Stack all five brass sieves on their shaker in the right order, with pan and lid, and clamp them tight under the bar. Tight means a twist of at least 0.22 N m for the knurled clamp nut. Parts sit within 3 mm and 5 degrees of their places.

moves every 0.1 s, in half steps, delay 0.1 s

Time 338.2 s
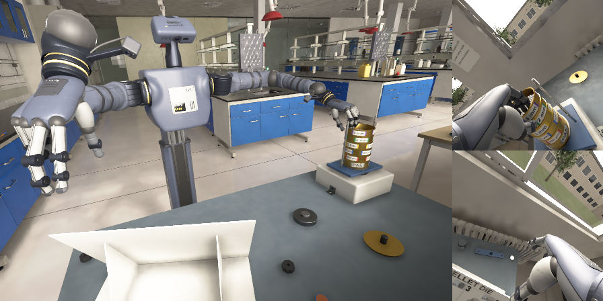C522 R443538327500600500503500400096t515488623i524605624m506606625r490540568l479539561e389524402 L626576481525593473453536581024t515473624i521434626m504434625r487433622l473431609e565530583

Rr500500499 L489434502499498502500
L476432502
L453430503500496503500
L434428502502494504500
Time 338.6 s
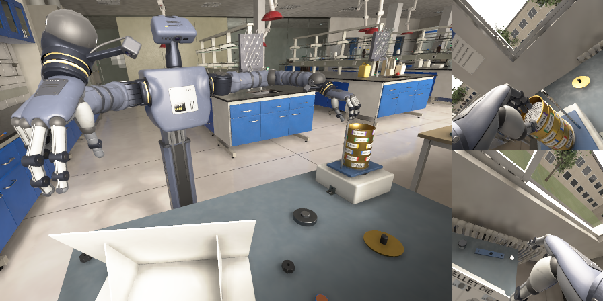C522 R443538327500600500503500400096t515488623i524605624m506606625r490540566l479539560e389524402 L623562482525593473452536580024t515473624i521434626m504434625r487433622l473431609e563529586

L423428504502492504500
L416430503501492506500
L413432504503492507500
L413432504504492505500
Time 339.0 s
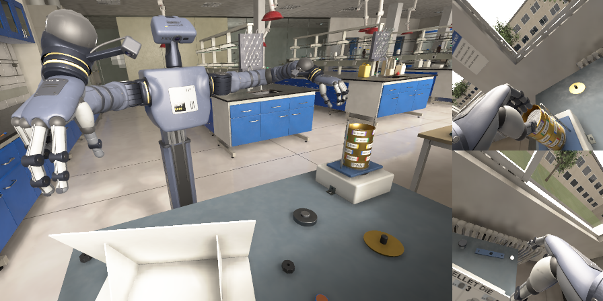C522 R443538327500600500503500400096t515488623i524605624m506606625r490540566l479539559e389524402 L606547482523594475446534577024t515473624i521434626m504434625r487433622l473431609e561527589

L413434504504492505500
L413434504501492506500
L412432503501492506500
L412432503503492507500
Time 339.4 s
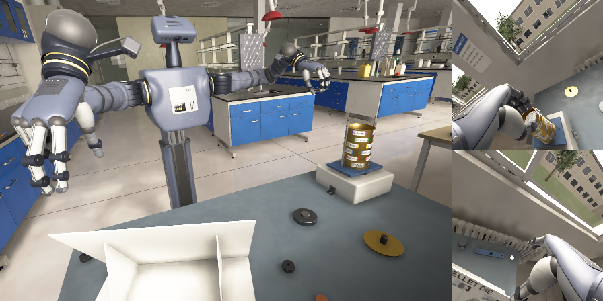C522 R443538327500600500503500400096t515488623i524605624m506606625r490540566l479539559e389524402 L587532484522595478440531574024t515473624i521434626m504434625r487433622l473431609e563527586

L414432502503492507500e530490438
R501500498 L417436502503494507500e529478432
L427444502503494507500e525472434
L443458500504496505500e520474445
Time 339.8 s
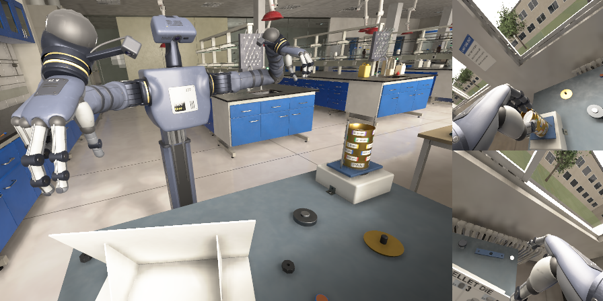C522 R443538327500600500503500400096t515488623i524605624m506606625r490540566l479539559e389524402 L569518485520596480435528570024t515473624i521434626m504434625r487433622l473431609e569524573

L468476499502498504500
hold
hold
hold
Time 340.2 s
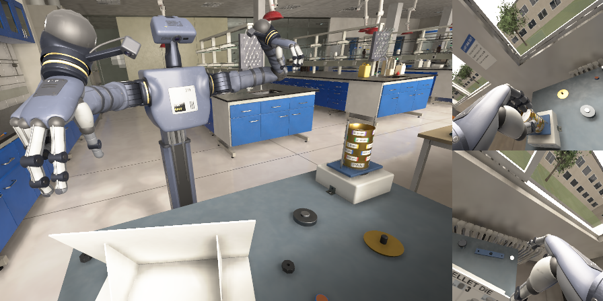C522 R443538327500600500503500400096t515488623i524605624m506606625r490540566l479539559e389524402 L564514485518596481433526569024t515473624i521434626m504434625r487433622l473431609e570521569

hold
hold
L498500499
hold
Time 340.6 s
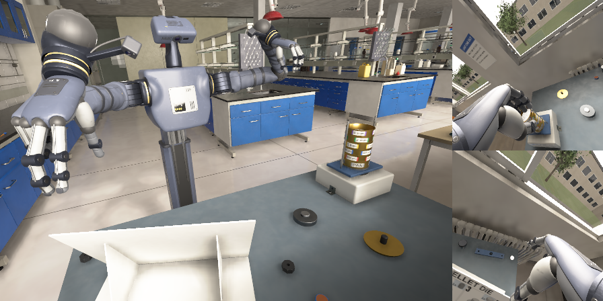C522 R443538327500600500503500400096t515488623i524605624m506606625r490540566l479539559e389524402 L564514485518597481433526569024t515473624i521434626m504434625r487433622l473431609e570521569

hold
hold
B501500505
B502500515
B503500526
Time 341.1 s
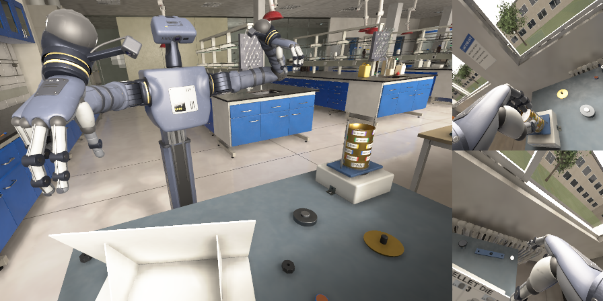C522 R445538327500600500504500400096t515488623i524605624m506606625r490540566l479539559e392524401 L564514486518597481432526569024t515473624i521434626m504434625r487433622l473431609e570521571

R506500502 B503500536
B504500545
R503498503 L502500504 B506500554
R501498501 B507500562
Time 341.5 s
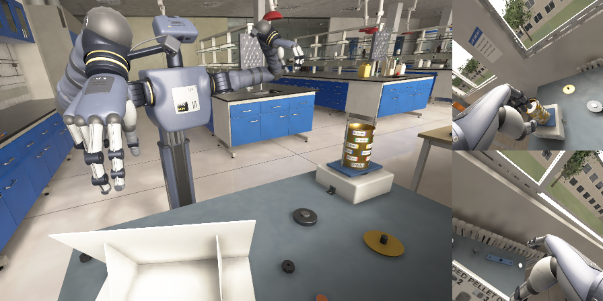C522 R469538328500600500516500401096t515488623i524605624m506606625r490540566l479539559e410524394 L569514500520597483425526561024t515473624i521434626m504434625r487433622l473431609e564521586

R503500500 B508500568
L501502501 B508501573
B508501578
R502498503 B508501580
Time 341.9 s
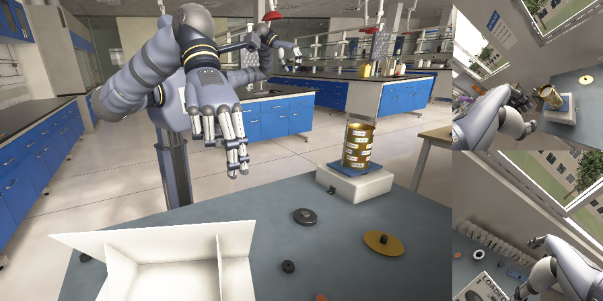C522 R512538336500600500536500407096t515488623i524605624m506606625r490540566l479539559e441524390 L574515525523597488414526544024t515473624i521434626m504434625r487433622l473431609e551521610

B509501581
B509501580
B509501579
B508501576
